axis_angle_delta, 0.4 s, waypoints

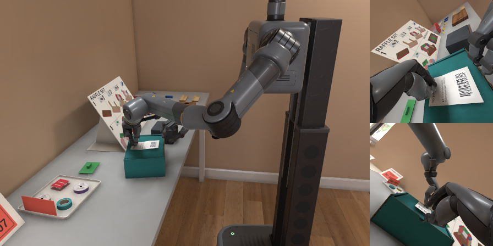R 459 48 119, 69 18 -70, 68 16 72, 18, tips 17 30 124, 25 64 124, 6 64 124, -13 40 66. L 595 61 101, 4 -8 -100, -44 89 -9, 0, tips 17 -43 122, 24 -52 125, 6 -49 123, -14 -43 57. Base. Camera 327 1170 622, 5 -93 -36, -100 -5 -2

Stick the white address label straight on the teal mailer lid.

right position: -2.3 -0.2 -3.6; rotation: -0.11 0.36 0.93 2.9; gripper: 1.8; thumb: 0.0 -0.1 0.0; index: 0.0 0.0 0.0; middle: 0.0 -0.1 0.0; ring: 0.0 0.0 0.0
left position: 0.0 0.2 -0.8; rotation: 0.47 0.87 0.11 0.4; thumb: 0.0 -0.6 -0.2; index: 0.0 0.5 -0.2; middle: 0.0 0.3 -0.1; ring: 0.0 0.0 0.0
base: 0.0 0.0 0.0
